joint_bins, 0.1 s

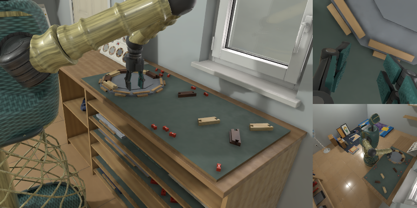R joints 120 28 53 124 -77 -59 1, 568 -31 87, 0 1 -100, 99 -13 0, 54. Torso joints 612. Base. Camera -25 -1106 625, 50 73 -46, 84 -54 5

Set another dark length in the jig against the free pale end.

130 137 124 128 127 127 124 124 127 128 128 128
